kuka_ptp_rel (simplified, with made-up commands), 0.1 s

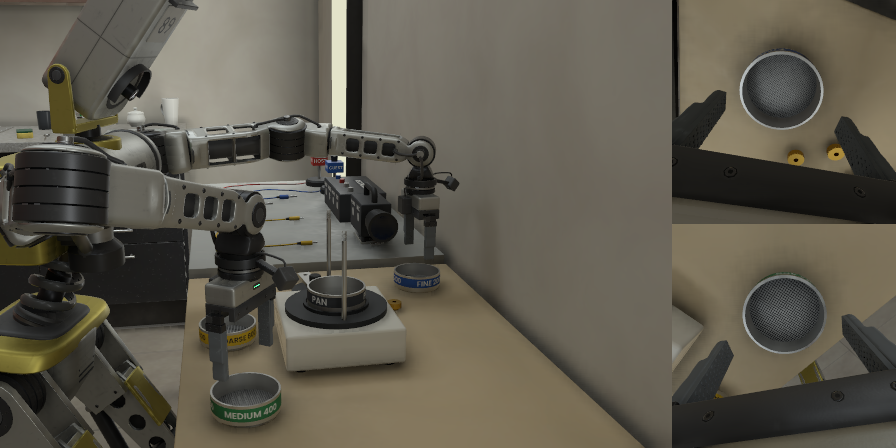R joints 117 54 -122 130 -84 73 -90, 335 -202 872, 0 0 -100, -34 -94 0, 110. L joints 95 31 -107 38 -75 84 -156, 603 352 873, 0 -1 -100, 33 -95 1, 110. Torso joints 334. Base. Camera 537 -1068 1298, -8 96 -26, 100 8 0

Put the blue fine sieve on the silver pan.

R: PTP_REL {A1 -0.62, A2 -0.05, A3 -0.27, A4 -0.01, A5 -0.75, A6 -0.44, A7 0.19}
L: PTP_REL {A1 -0.46, A2 0.06, A3 0.01, A4 0.07, A5 -0.07, A6 -0.46, A7 0.00}
